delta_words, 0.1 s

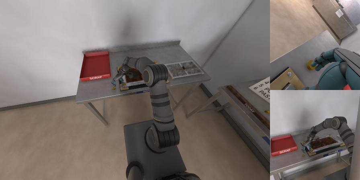R -137 591 481, 1 100 0, -94 0 -34, 46, tips 11 11 104, 20 70 105, 5 70 105. Base. Head -12 54. Camera 630, 0 81 58, 100 0 0

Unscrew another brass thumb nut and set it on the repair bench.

R right 11 near 13 tipaway 0t504500501i500500500m500501500 B500500500 E499500
